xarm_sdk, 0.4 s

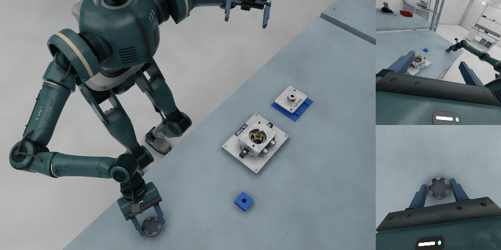R 549 -377 30, 57 -17 -81, -27 -96 1, 57. L 378 230 316, 54 -82 -21, -82 -56 10, 110. Base. Camera 774 -471 928, -36 40 -84, 73 68 1
right.set_servo_cartesian([549.4, -377.2, 30.0, 179.5, -36.2, -15.6])
right.set_gripper_position(442)
left.set_servo_cartesian([378.3, 230.1, 315.6, 154.8, -76.8, -30.8])
left.set_gripper_position(850)
base.move(0.0, 0.0, 0.0)

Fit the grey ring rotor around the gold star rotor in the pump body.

right.set_servo_cartesian([558.1, -307.4, 61.1, 179.4, -36.3, -7.4])
right.set_gripper_position(365)
left.set_servo_cartesian([378.1, 230.4, 315.7, 154.8, -76.9, -30.8])
base.move(0.1, 0.0, 0.0)
